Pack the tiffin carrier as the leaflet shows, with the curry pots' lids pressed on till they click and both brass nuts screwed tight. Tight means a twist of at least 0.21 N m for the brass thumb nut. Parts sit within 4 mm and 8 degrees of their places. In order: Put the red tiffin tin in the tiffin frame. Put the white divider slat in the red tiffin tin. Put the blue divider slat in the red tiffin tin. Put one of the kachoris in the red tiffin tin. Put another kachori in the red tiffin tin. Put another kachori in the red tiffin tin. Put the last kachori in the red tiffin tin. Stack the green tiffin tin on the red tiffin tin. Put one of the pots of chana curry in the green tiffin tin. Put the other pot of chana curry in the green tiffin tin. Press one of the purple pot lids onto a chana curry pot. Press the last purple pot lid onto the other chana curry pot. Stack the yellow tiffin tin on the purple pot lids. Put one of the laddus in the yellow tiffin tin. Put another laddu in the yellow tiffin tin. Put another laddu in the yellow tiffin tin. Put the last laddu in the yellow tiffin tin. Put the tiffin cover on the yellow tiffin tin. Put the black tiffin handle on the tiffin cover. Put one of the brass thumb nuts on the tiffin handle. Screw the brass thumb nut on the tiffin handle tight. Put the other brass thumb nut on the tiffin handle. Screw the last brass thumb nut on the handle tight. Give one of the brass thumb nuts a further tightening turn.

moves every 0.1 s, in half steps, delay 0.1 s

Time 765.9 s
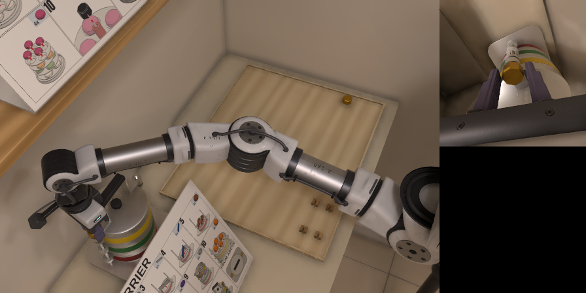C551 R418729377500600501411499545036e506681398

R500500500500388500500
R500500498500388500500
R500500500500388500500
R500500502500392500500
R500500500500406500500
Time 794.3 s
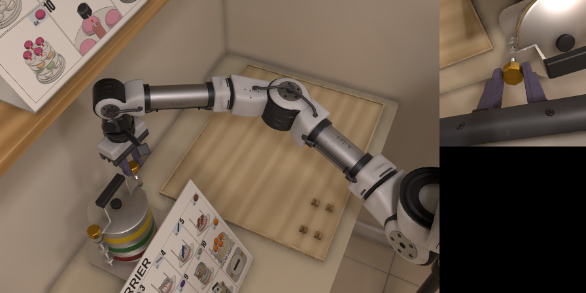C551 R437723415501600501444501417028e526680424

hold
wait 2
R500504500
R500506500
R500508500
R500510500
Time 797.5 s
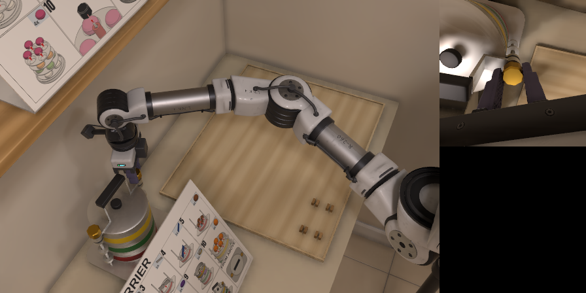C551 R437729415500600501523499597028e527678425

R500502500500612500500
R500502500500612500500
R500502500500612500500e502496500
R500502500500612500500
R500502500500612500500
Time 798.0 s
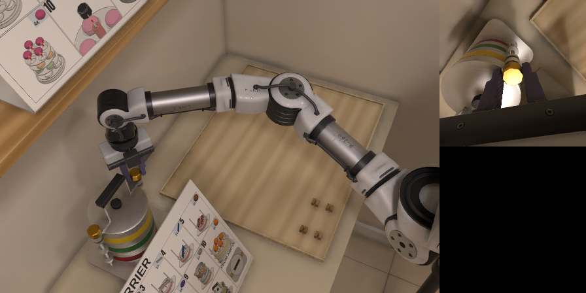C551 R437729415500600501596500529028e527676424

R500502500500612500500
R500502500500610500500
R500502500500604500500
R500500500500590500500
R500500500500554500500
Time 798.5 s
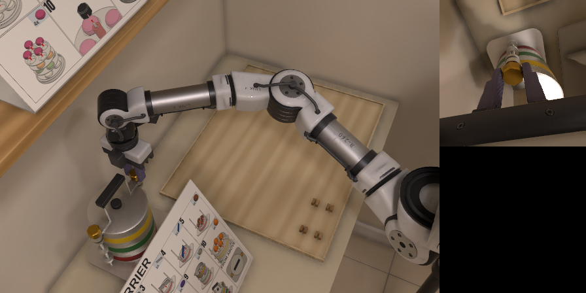C551 R437729415500600501578500437028e528673423

hold
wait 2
R500502500500500500514
R500502500500500500508
hold
hold
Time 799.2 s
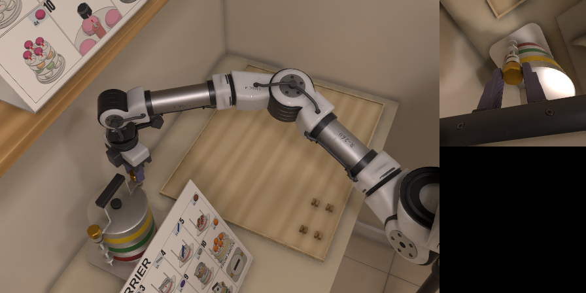C551 R437729415500600501573500431035e528672423

hold
hold
R500498500500486500500
R500498500500458500500
R500500500500428500500
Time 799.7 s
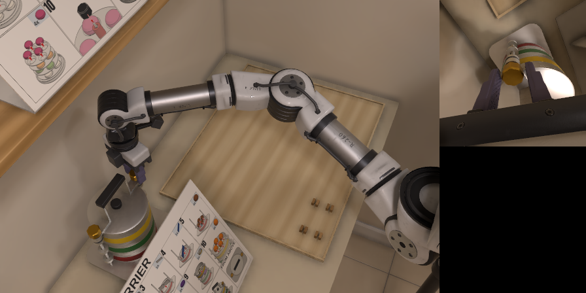C551 R437729415500600501578500438036e528673423

R500500500500404500500
R500502500500392500500
R500500500500390500500
R500500500502388500500
R500500500502388500500
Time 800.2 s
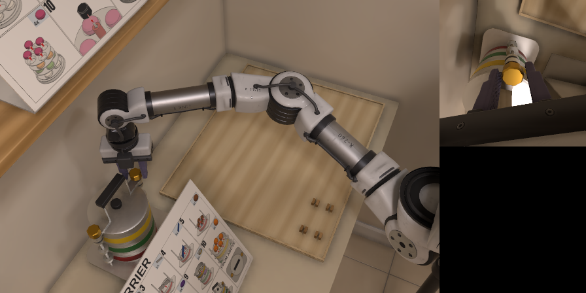C551 R437729415500600501597500525036e527676424

R500500500500388500500
R500500500500388500500
R500500502500388500500
R500500500500388500500
R500500500500388500500
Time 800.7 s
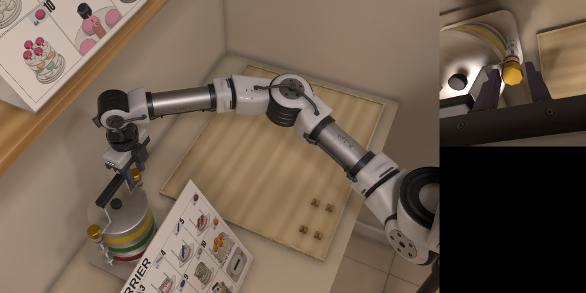C551 R437729415500600501526499596036e527678425

R500500500500388500500
R500500500500390500500
R500500500500390500500
R500500500500388500500
R500500500502388500500
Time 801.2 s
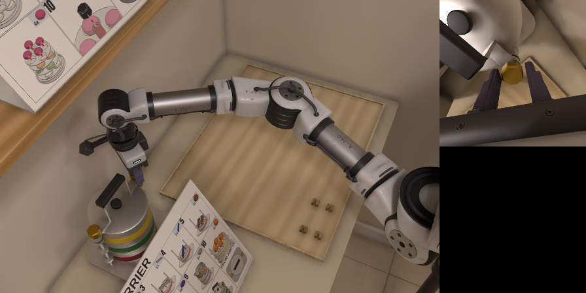C551 R437729415500600501430499571036e527680425

R500500500502388500500
R500500500500388498500
R500500500500388498500
R498500498500388500500
R500500500500398500500
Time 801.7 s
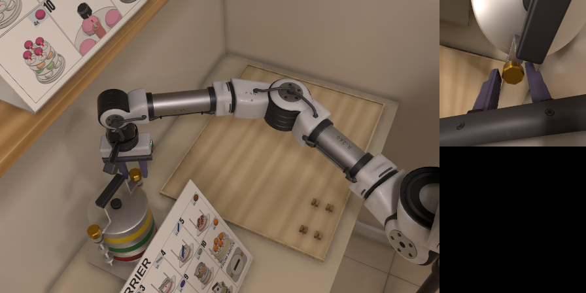C551 R437729415500600501403500475036e527682425

R500500500500414500500
R500500500500442500500
R500500500500474500500
hold
hold
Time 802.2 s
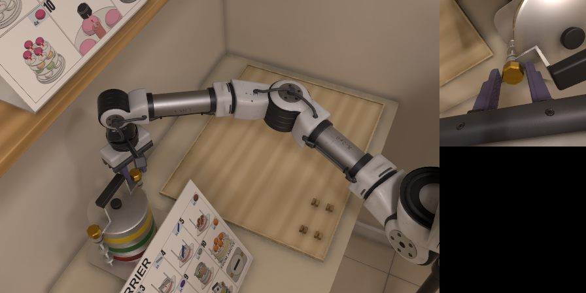C551 R437729415500600501431500427036e527682426

R500500500500500500464
hold
hold
hold
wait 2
R500500500500506500500
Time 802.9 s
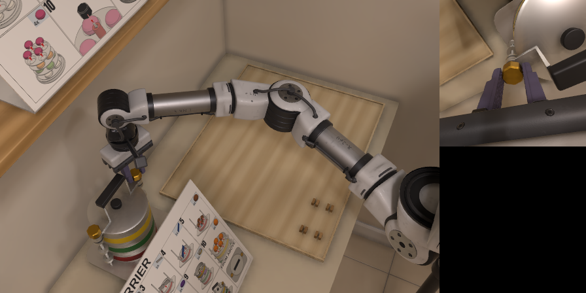C551 R437729415500600501431500427028e527682426

R500500500500530500500
R500500500500558500500
R500500500500584500500
R500500500500602500500
R500500500500610500500
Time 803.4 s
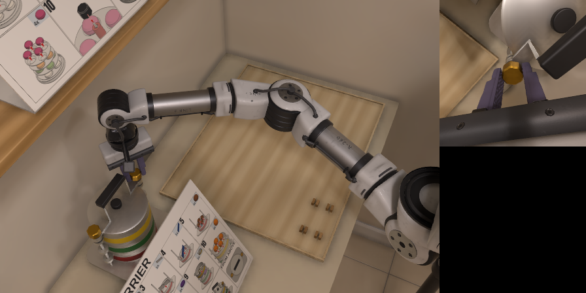C551 R437729415500600501405500469028e527681425

R500500500500612500500
R500500500500612500500
R500500500500612500500
R500500500500612500500
R500500500500612502500
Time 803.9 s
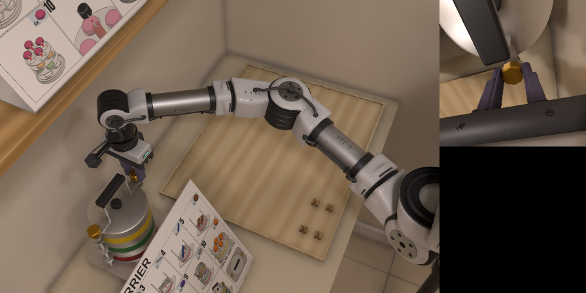C551 R437729415500600501426499567028e527680425

R500500500500612502500e502500502
R500500500500612500500
R500500500500612500500
R500500500500612502500
R500500500500612500500
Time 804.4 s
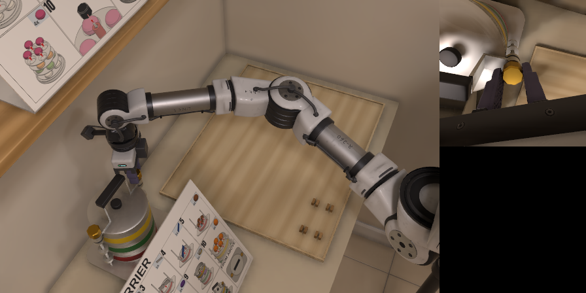C551 R437729415500600501521499598028e527678425

R500500500500612500500
R500500500500612500500
R500500500500612500500
R500500500500612502500
R500500500500612502500
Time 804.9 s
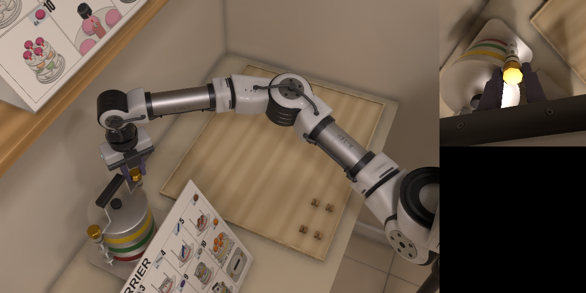C551 R437729415500600501595499531028e527676424

R500500500500612502500
R500500500500608502500
R500500500500594502500
R500500500500574500500
R500500500500542500500
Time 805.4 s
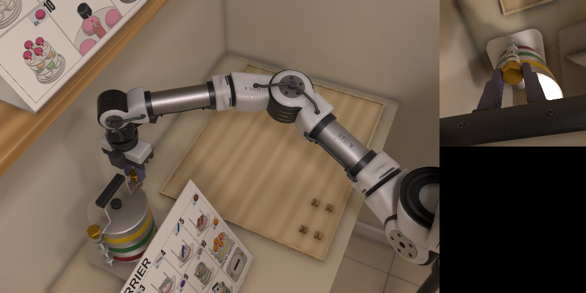C551 R437729415500600501580500440028e527673423

hold
R500500500500502500500
hold
R500500500500500500515
R500500500500500500508
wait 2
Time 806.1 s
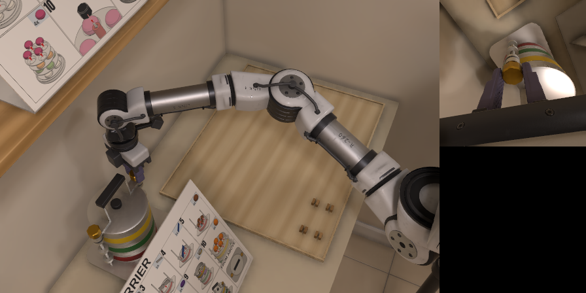C551 R437729415500600501572500431028e527673423

hold
hold
R500500500500496500500
R500500500500472500500
R500500502500442500500
R500500502500414500500
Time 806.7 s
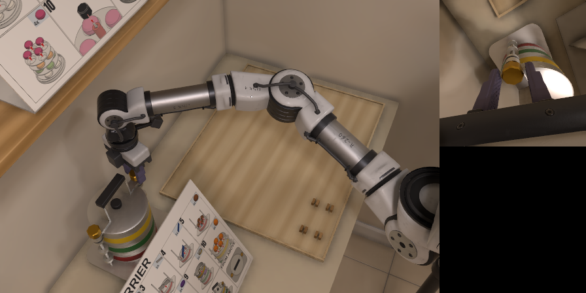C551 R437729415500600501582500442036e527673423

R500500500500398500500
R500502500500390500500
R500500500500388500500
R500500500500388500500
R500500500500388500500
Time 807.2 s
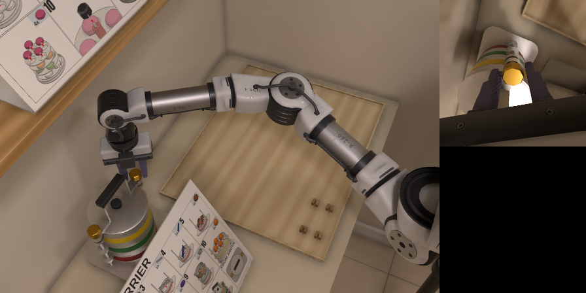C551 R437729415500600501594500535036e527676424

R500502500500388500500
R500500500502388500500
R500500500502388500500
R500500500500388500500
R500500500500388500500
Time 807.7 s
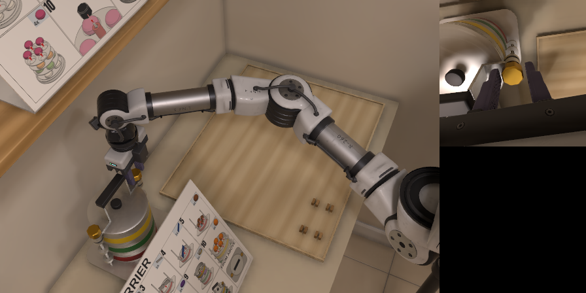C551 R437730415500600501516499599036e527679425

R500500500500390500500
R500500500500390500500
R500500500500388500500
R500500500500388500500
R500500500500388498500
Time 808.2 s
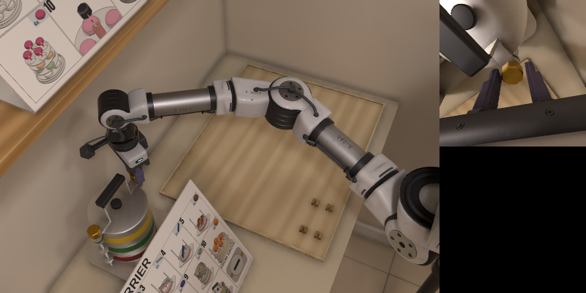C551 R437729415500600501423499563036e527681425

R500500500500388498500
R500500498500388500500
R500500500500388500500
R500500500500392500500
R500500500500406500500
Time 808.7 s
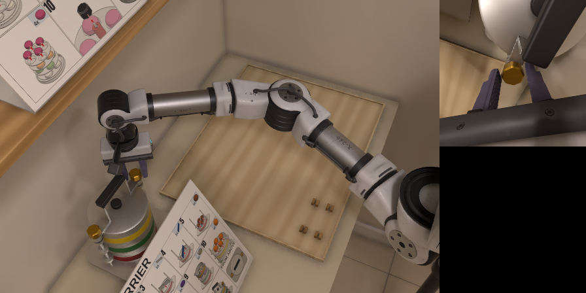C551 R437729415500600501406500465036e527682425

R500500500500426500500
R500500500500458500500
hold
R500502500500498500500
hold
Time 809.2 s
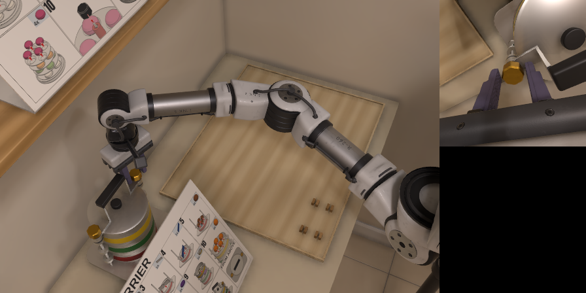C551 R437729415500600501431500428036e527683426

R500500500500500500464
hold
hold
hold
hold
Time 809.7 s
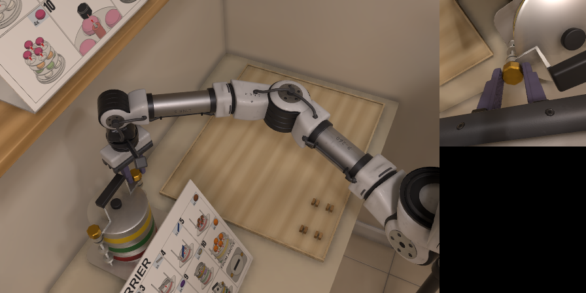C551 R437730415500600501431500427028e527683426

hold
R500500500500506500500
R500500500500530500500
R500500500500558500500
R500500500500584500500
R500500500500602500500
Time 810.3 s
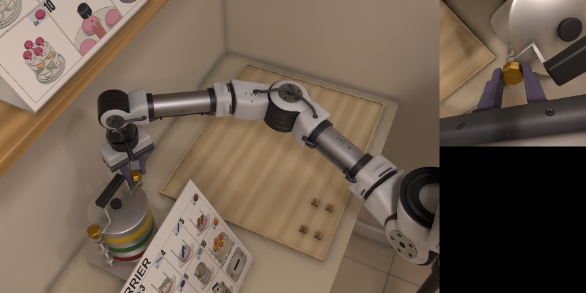C551 R437730415500600501413500451028e527682425

R500500500500610500500
R500500500500612500500
R500500500500612500500
R500500500500612500500
R500500500500612500500
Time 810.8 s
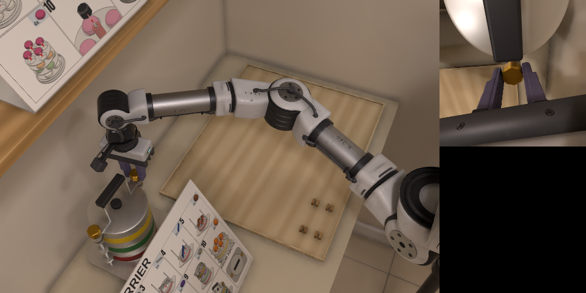C551 R437730415500600501413500550028e527680425

R500500500500612500500
R500500500500612502500e500498502
R500500500500612502500
R500500500500612500500
R500500500500612500500
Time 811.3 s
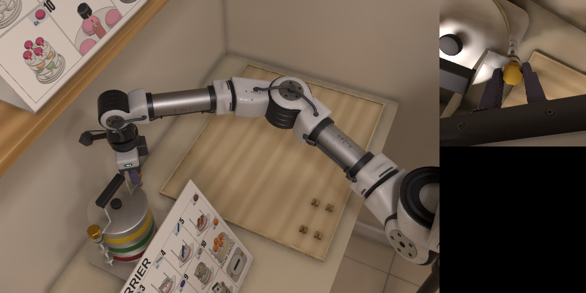C551 R437730415500600501500499600028e527679425

R500500500500612500500
R500500500500612500500
R500500500500612500500
R500500500500612502500
R500500500500612502500
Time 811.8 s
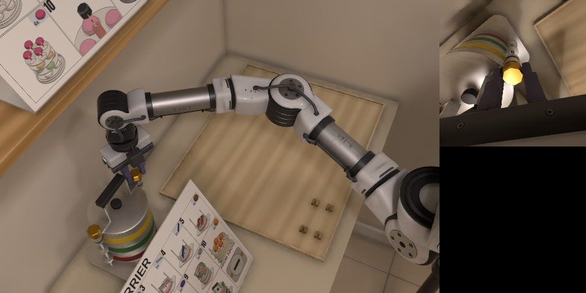C551 R437730415500600501587499550028e527676424

R500500500500612502500
R500500500500612502500
R500500500500608502500
R500500500500594502500
R500500500500574500500
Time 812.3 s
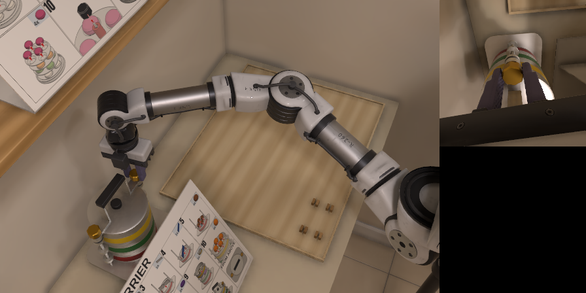C551 R437730415500600501588500452028e527673424

R500500500500542500500
hold
R500500500500502500500
hold
R500500500500500500515
R500500500500500500508
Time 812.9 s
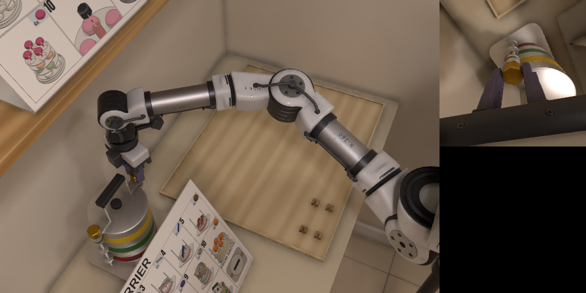C551 R437730415500600501572501431028e527673423

hold
hold
hold
hold
R500500500500496500500
R500500500500472500500
